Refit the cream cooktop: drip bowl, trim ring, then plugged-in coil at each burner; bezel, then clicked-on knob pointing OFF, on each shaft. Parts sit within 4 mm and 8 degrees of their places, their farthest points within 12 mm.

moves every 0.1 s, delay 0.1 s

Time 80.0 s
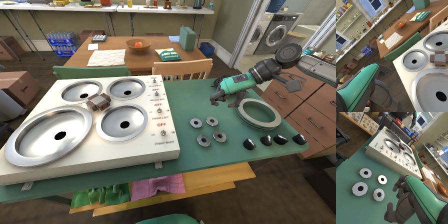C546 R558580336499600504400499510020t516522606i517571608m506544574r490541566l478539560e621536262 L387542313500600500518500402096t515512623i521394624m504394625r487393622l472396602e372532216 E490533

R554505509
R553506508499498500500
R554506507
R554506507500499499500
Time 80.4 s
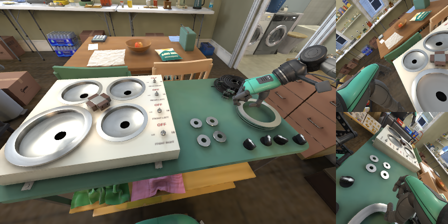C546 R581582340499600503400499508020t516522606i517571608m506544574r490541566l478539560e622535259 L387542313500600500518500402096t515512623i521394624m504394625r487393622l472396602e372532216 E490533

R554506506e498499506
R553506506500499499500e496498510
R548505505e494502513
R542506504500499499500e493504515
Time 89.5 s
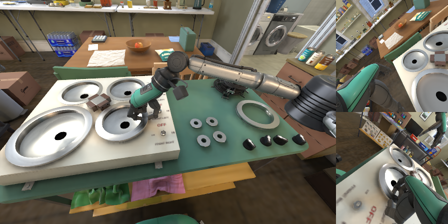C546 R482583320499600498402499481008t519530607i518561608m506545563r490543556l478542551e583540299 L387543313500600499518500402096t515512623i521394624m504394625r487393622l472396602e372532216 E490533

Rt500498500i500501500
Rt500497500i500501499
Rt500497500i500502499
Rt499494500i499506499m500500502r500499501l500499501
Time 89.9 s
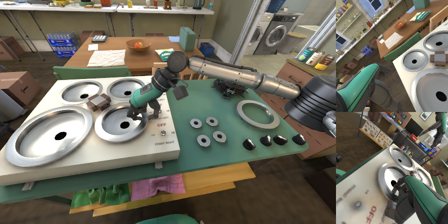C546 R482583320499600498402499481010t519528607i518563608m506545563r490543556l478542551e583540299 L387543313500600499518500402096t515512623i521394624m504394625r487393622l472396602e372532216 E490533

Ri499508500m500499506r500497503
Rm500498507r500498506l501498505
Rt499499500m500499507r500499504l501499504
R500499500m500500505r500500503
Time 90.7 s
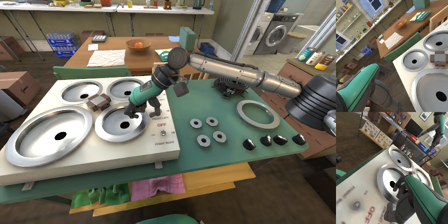C546 R482580321499600498402498481020t517523607i517571607m506544574r490540563l479539557e583539299 L387543313500600499518499402096t515512623i521394624m504394625r487393622l472396602e372532216 E490533

R500473499r500500502
R500479500r500500502l500500501
R500489500
hold
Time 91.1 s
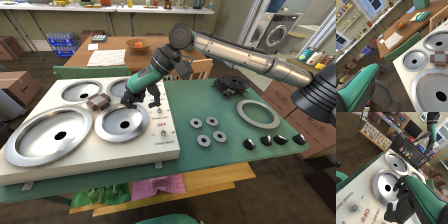C546 R482569320499600499402498481020t517523607i517571607m506544574r490540565l478539559e583534300 L387542313500600500518500402096t515512623i521394624m504394625r487393622l472396602e372532216 E490533

hold
hold
Rt513507502i499508504m500500505r500500501
Rt536525500i500529510m498510532r500500517l501499504
Rt548544489i504555501m497553551r496527549l497508529
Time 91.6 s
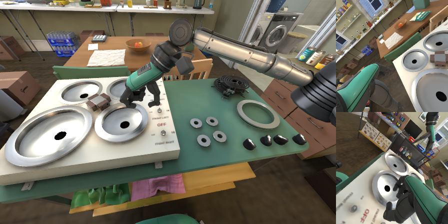C546 R482568320499600498402498481019t524526608i516576610m506544577r490540567l478538560e583534300 L387542313500600499518500402096t515512623i521394624m504394625r487393622l472396602e372532216 E490533

Rt537558475i508557489m498597530r492578547l486542544
Rt509559466i508541481m500599496r493599517l477576526
Rt491542472i507516490r496576488l483572501
Rt495519483i504506495m501513491l494541487
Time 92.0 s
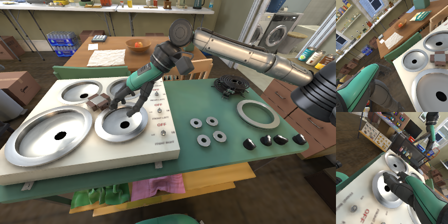C546 R482568320499600498402498481035t569590582i524638602m504643613r482623615l460593604e583534300 L387542313500600499518500402096t515512623i521394624m504394625r487393622l472396602e372532216 E490533

Rt495503499i499491509m500494504r500509492l500514489
Rt497485512i491463524m499457519r501482511l501498501
Rt486471517i491430527m500414501r504430513l507462513
Rt474459510i495421515m502407466r507404480l516427496
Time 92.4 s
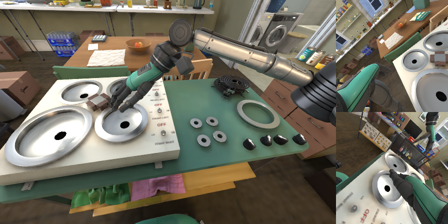C546 R482568320499600498402498481012t559594582i520620617m504624621r483630610l460615592e583534300 L387542313500600499518500402096t515512623i521394624m504394625r487393622l472396602e372532216 E490533

Rt466457496i499441501m503438454r506424454l517430468
Rt474470492i501471496m502480467r504468452l506460457
Rt487484494m501497489l505490471
Rt494496497i500497499m500499494r500500492
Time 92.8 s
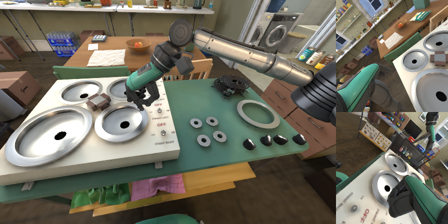C546 R482568320499600498402498481000t526548582i517551626m506544580r490540571l476538565e583534300 L387542313500600499518500402096t515512623i521394624m504394625r487393622l472396602e372532216 E490533

R499500500t498498499i500497499m500500495r500500497l501500497
R492500500500502500500
R484500500500505501500t498498499
R473500500500508502500
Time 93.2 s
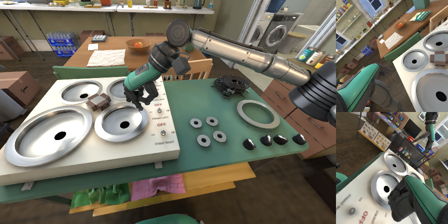C546 R479568320498600498402498483000t523545581i517548625m506544575r490540566l477539560e581534300 L387542313500600499518500402096t515512623i521394624m504394625r487393622l472396602e372532216 E490533

R465500500500510503500e480495507
R458501500501512504500e474493508
R453501500501513504500e470494507
R450500499501514505500e467493506
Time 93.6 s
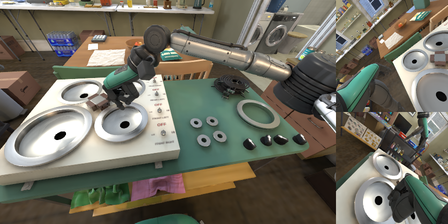C546 R463568321494600499400494499000t521544580i517548625m506544575r490540566l477539559e573532303 L387542313500600499518499402096t515512623i521394624m504394625r487393622l472396602e372532216 E490533

R450501499502514505500
R451502500502514504500
R451500500502514504500
R456500500502513504500
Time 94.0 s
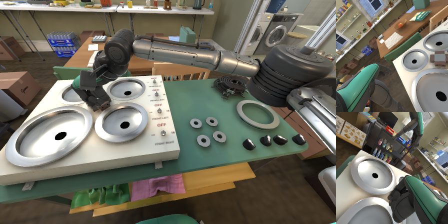C546 R441569321488599503403488519000t521544580i517548625m506544575r490540566l477539559e557529305 L387543313500600499518499402096t515512623i521394624m504394625r487393622l472396602e372532216 E490533

R463501499502511504500
R473500499502508503500e476494497
R482500500502505502500
R491499500501503501500
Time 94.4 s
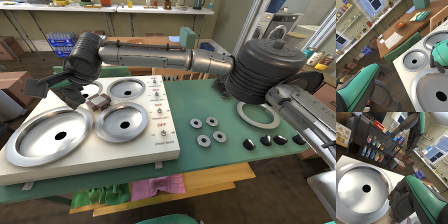C546 R427569321484599507407483532000t521544580i517548625m506544575r490540566l477539559e543527304 L387543313500600499518499402096t515512623i521394624m504394625r487393622l472396602e372532216 E490533

hold
R500500500
hold
R501501500
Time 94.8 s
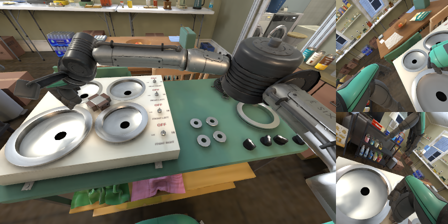C546 R425569321484598507407482533000t521544580i517548625m506544575r490540566l477539559e540527304 L387542313500600500518500402096t515512623i521394624m504394625r487393622l472396602e372532216 E490533

R502506499
R504513497501500500500
R504516497
R504516498
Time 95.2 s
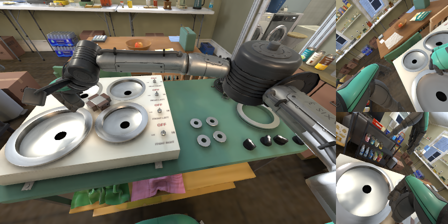C546 R426573320484598508407482533000t521544580i517548625m506544575r490540566l477539559e541528304 L387542313500600499518500402096t515512623i521394624m504394625r487393622l472396602e372532216 E490533

R503513498
R501510500
R502507502
R503503503
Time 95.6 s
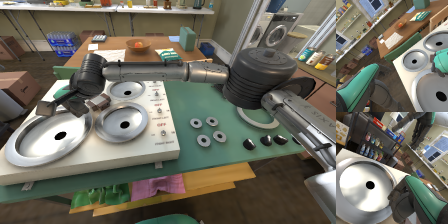C546 R427579320484598508407482533000t521544580i517548625m506544575r490540566l477539559e542531304 L387542313500600499518500402096t515512623i521394624m504394625r487393622l472396602e372532216 E490533

R503500503
R503499503
hold
hold
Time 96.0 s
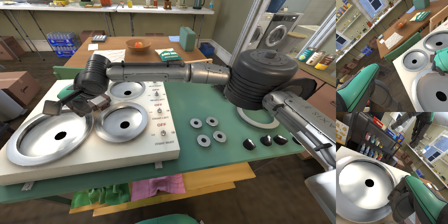C546 R429579321484598508407482533000t521544580i517548625m506544575r490540566l477539559e543531304 L387542313500600499518500402096t515512623i521394624m504394625r487393622l472396602e372532216 E490533

R499495499
R498490498
R499482498e499488499
R500477499
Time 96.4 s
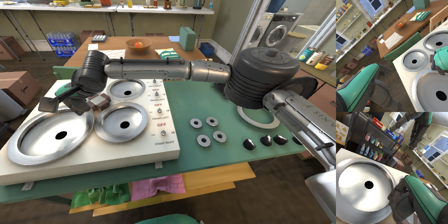C546 R428576321484598508407482533000t521544580i517548625m506544575r490540566l477539559e543531304 L387542313500600499518499402096t515512623i521394624m504394625r487393622l472396602e372532216 E490533

R500478499
R500485500
R500492500
R500497500
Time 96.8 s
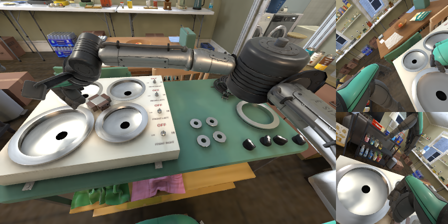C546 R428568321484598508407482533000t521544580i517548625m506544575r490540566l477539559e543526304 L387543313500600499518499402096t515512623i521394624m504394625r487393622l472396602e372532216 E490533

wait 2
Rt500500502i500503501
Rt499498518i498517504
Rt496481539i497538504
Rt495458541i498547500l501500500
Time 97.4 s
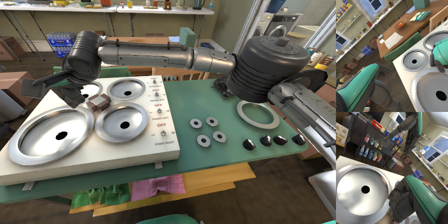C546 R428568321484598508407482533000t521544584i517552626m506544575r490540566l477539559e543526304 L387543313500600499518500402096t515512623i521394624m504394625r487393622l472396602e372532216 E490533

Rt495448525i500541495
Rt498462507
Rt499481499
Rt500492498i500506498
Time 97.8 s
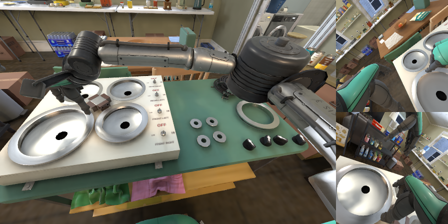C546 R428568321484598508407482533061t515496625i515599626m506544575r490540566l478539559e543526304 L387543313500600499518500402096t515512623i521394624m504394625r487393622l472396602e372532216 E490533

hold
hold
hold
hold
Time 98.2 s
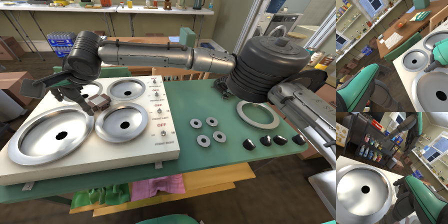C546 R428568321484598508407482533070t515488623i515603625m506544575r490540566l478539559e543526304 L387543313500600499518500402096t515512623i521394624m504394625r487393622l472396602e372532216 E490533

R509499502500499500500t500508502i500497501
R520499505500499499500t500514502i500491501
R531500509500499499500t500515500i500488501
R540502511500498499500t500512496i500490498e537502502
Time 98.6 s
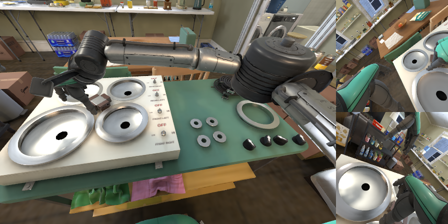C546 R432568322485598508407483532062t515494624i515599626m506544575r490540566l478539559e547526305 L387543313500600500518500402096t515512623i521394624m504394625r487393622l472396602e372532216 E490533

R548503512499497499500t500510490i500491491e544501499
R552504512499497498500t500512483i500490484
R553503512i501489484
R553505511499498498500t501511491i501490490
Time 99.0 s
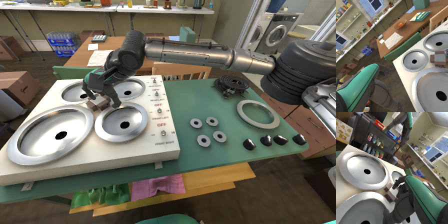C546 R452569327486599508406484529038t516511615i515583618m506544575r490540566l478539559e565527304 L387542313500600500518500402096t515512623i521394624m504394625r487393622l472396602e372532216 E490533

R553505512499497498500t500501499i500501500e543505487
R553505512499497498500t500506498i500497498m500500498r500500499l501501499e542504484
R553505511499497498500t500503499i500495499m500500499r500500499l501500500e539506482
R554505510499497498500t500504499i500497498r501500500e537506480
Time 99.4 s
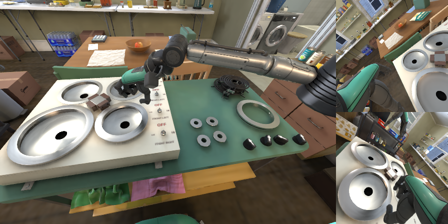C546 R475571332488599506405486526027t516518607i516577610m506544574r490540566l478539559e585530299 L387542313500600499518499402096t515512623i521394624m504394625r487393622l472396602e372532216 E490533

R554505509499497498500t501502500i501497500m500500501r500500501e535506478
R553505509t500501500i500497499m500499500r500500499e532506477
R553505509500498498500t500498500i500498500m500500501r499500500e529504476
R554505508500497498500t500499500i500498500e526504476
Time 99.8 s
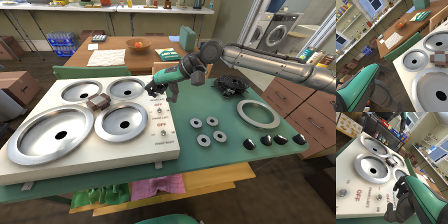C546 R499573336489599505403488523020t517523606i517572607m506544574r490540566l479539559e600533289 L387542313500600500518500402096t515512623i521394624m504394625r487393622l472396602e372532216 E490533

R554504508499497498500t500501500i500501500e523503476
R553506507499498498500e520503477
R553505507500498498500t500501500i500501500e518501477
R554506506500497498500e516501478
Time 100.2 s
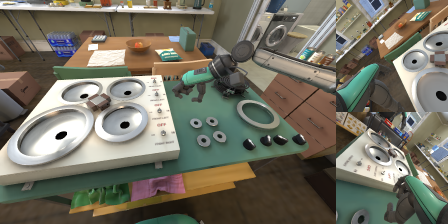C546 R522576340492600505402491520020t516523606i517571607m506544575r490540566l479539559e611534278 L387542313500600500518500402096t515512623i521394624m504394625r487393622l472396602e372532216 E490533

R554506506499497498500e513501481
R553506505499498498500e512500481
R553505505500498498500
R554505505500498498500
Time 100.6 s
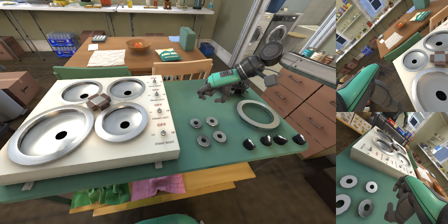C546 R546579342494600504402493516020t516523606i517571607m506544575r490540566l479539559e617535269 L387543313500600499518499402096t515512623i521394624m504394625r487393622l472396602e372532216 E490533

R554506503499498498500
R554506503499497498500
R553506503500497498500
R553506503500498498500
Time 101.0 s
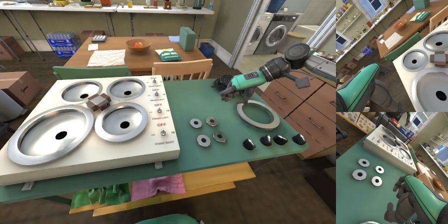C546 R570581344496600503401496512020t516523606i517571607m506544575r490540566l479539559e620535264 L387542313500600500518500402096t515512623i521394624m504394625r487393622l472396602e372532216 E490533

R554506502500498498500
R554506501500498498500
R554506501500498498500
R552507501500498498500
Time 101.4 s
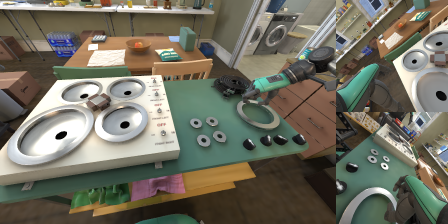C546 R594584344498600503400498509020t516523606i517571607m506544575r490540566l479539559e621535262 L387542313500600500518500402096t515512623i521394624m504394625r487393622l472396602e372532216 E490533

R548507500500498498500e496499512
R542506500500498498500
R531504500
R520504500500499499500
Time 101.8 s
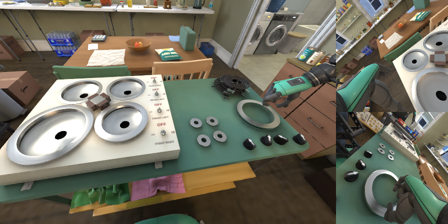C546 R615587344500600503400500506020t516523606i517571607m506544575r490540566l479539559e619535266 L387542313500600499518499402096t515512623i521394624m504394625r487393622l472396602e372532216 E490533

R510502500
R503501500
hold
hold
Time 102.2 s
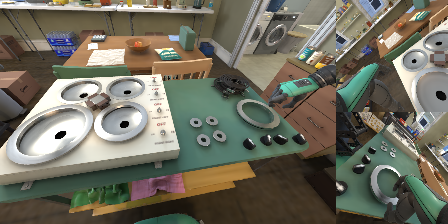C546 R621588344500600503400500505020t516523606i517571607m506544575r490540566l479539559e618536268 L387542313500600500518500402096t515512623i521394624m504394625r487393622l472396602e372532216 E490533

R501507497499500499500
R502514495498499499500
R501517496498499499500
R500516499
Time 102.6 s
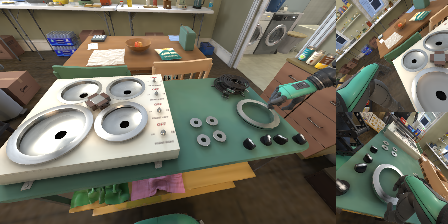C546 R621591343501600501400501505020t516523606i517571607m506544575r490540566l479539559e618536268 L387542313500600500518500402096t515512623i521394624m504394625r487393622l472396602e372532216 E490533

R500514499
R500510499
R500505500
hold
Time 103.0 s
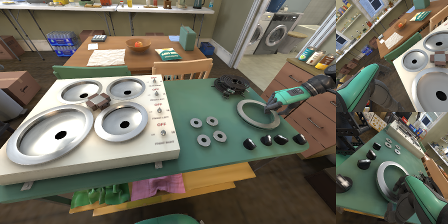C546 R622597342502600500400502504020t516523606i517571607m506544575r490540566l479539559e618538269 L387542313500600499518500402096t515512623i521394624m504394625r487393622l472396602e372532216 E490533

hold
hold
Rt501505500i500495500
hold
hold
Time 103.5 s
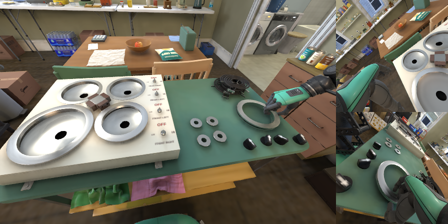C546 R621597343502600501400502504017t517525606i517569607m506544575r490540566l479539559e617538269 L387542313500600499518500402096t515512623i521394624m504394625r487393622l472396602e372532216 E490533

Ri500495500
Rt500501500
Rt500501500i500495500
Rt500503500i500495500
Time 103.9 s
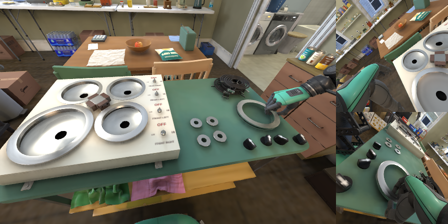C546 R621597343502600501400502504011t517528606i518564608m506544575r490540566l479539559e617538269 L387542313500600499518500402096t515512623i521394624m504394625r487393622l472396602e372532216 E490533

Rt500504500
Rt500501499i500499499
Rt501505497i501495497m500500497r500500498l500501498
Rt501509496i502491495r500500497l501500497
Rt501510496i502490495m500500497l501500497
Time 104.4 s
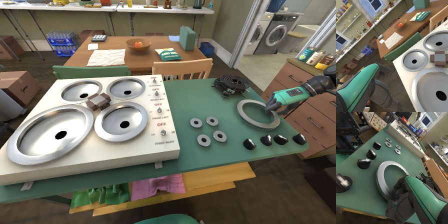C546 R622597343502600501400502504009t517529606i518562608m506544574r490540566l479539559e617538269 L387542313500600499518500402096t515512623i521394624m504394625r487393622l472396602e372532216 E490533

R500495500t501510496i502489495m500500497r500500497l501501497
R500485500500500501500t501510496m500500497r500500497l501500497
R501474500500500503500i502488495m500500497l500500498
R502464499500500507500i502488494m500500497r500501497l500500498
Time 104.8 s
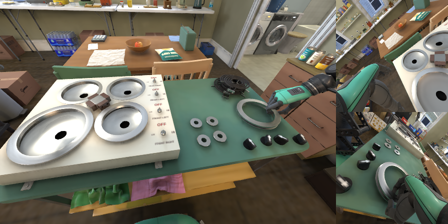C546 R621595343501600501400501504007t518531606i518562608m506544570r490540562l479540555e618537269 L387542313500600499518499402096t515512623i521394624m504394625r487393622l472396602e372532216 E490533

R501464500501500508500
R501471500500500507500m500500497r500501497l500501498
R500482500500500504500
R500493500500500502500m500500497r500501498l500501498
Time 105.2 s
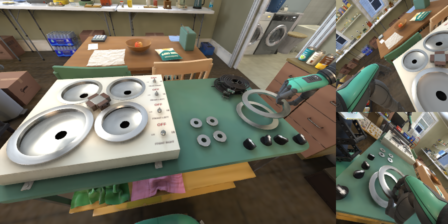C546 R622581343491600501400491504006t518532605i518562609m506544567r490541559l479540553e617535270 L387542313500600500518500402096t515512623i521394624m504394625r487393622l472396602e372532216 E490533

R500498500
hold
Rt500508497i503488492m500501499r500501499l500501499
R499495500
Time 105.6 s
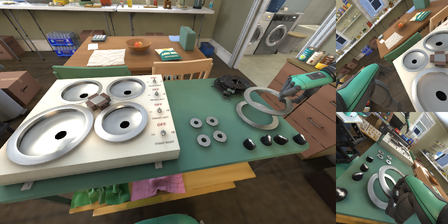C546 R622579343490599501401489504006t519532605i518562609m506544564r490542557l478541551e616535271 L387542313500600499518500402096t515512623i521394624m504394625r487393622l472396602e372532216 E490533

R499488500
R491481501
R478478504500501500500
R465479507e504494492
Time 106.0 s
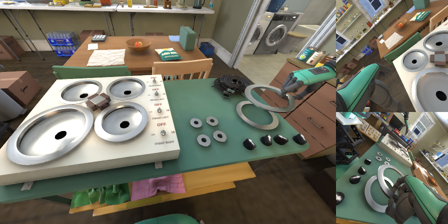C546 R619573343490599501401490505006t518532605i519562609m506545563r490542556l478542551e617534270 L387542313500600499518499402096t515512623i521394624m504394625r487393622l472396602e372532216 E490533

R454483510500501500500e503493495
R448488511499502500500
R445492512499502501500
R445493512500502501500t500507498r499501500
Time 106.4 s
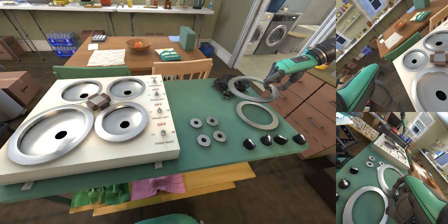C546 R598567348490600501401490507006t518532605i519562609m506545563r490542556l478542551e618532269 L387542313500600499518499402096t515512623i521394624m504394625r487393622l472396602e372532216 E490533

R445496512500502501500
R445496512500502501500
R445498512500502501500
R445499512501502501500
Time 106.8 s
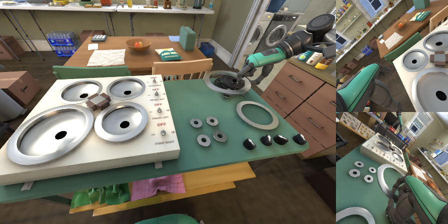C546 R574565353490599501401490510006t518532606i519562609m506545563r489543556l478542551e615532273 L387542313500600499518500402096t515512623i521394624m504394625r487393622l472396602e372532216 E490533

R446499512501502501500e487498517
R446499512500502500500e484496518
R445500512500502500500
R445501512500502501500
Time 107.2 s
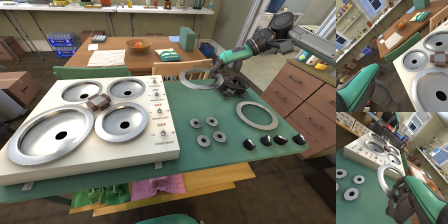C546 R550565359490599501401490513006t518532606i519562609m506545563r489543556l478542551e609532281 L387542313500600500518500402096t515512623i521394624m504394625r487393622l472396602e372532216 E490533

R446501512501502501500
R449501512501502500500e476498520
R453501511500502500500e474496520
R462501509i501487491e478498515
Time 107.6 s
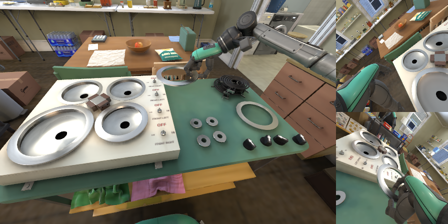C546 R527566364490599501402490515006t518532606i519562609m506545563r489543556l478542551e598531290 L387542313500600499518499402096t515512623i521394624m504394625r487393622l472396602e372532216 E490533

R473501506501501501500
R485500503
R495499501
hold
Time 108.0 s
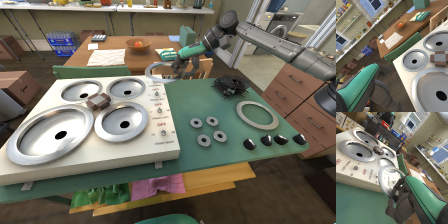C546 R517566366490599502402489516007t518532606i518562609m506545563r489543556l478542551e591531295 L387542313500600499518499402096t515512623i521394624m504394625r487393622l472396602e372532216 E490533

R500500500
hold
B500502500
B500508500
